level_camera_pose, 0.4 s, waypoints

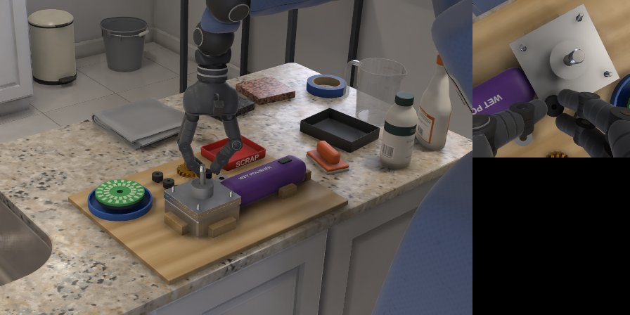R -25 768 1406, -1 99 -14, -99 -4 -15, 10, tips 0 -16 176, 15 17 178, -15 16 178. Base. Camera 1784, 2 47 88, 100 -4 0
R494692601499599486401496485010t500500500i500500500m500500500 B500500500

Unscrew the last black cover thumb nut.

R493693602498599485443487419010t500499501i500497499m500499500
